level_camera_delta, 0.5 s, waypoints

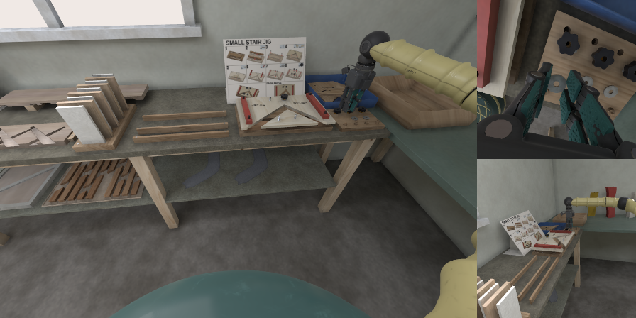R 474 417 747, 1 100 0, 98 -1 17, 23. Base. Head -2 45. Camera 494, 0 71 71, 100 0 0

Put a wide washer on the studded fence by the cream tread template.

R440470520500469500496 B500500500
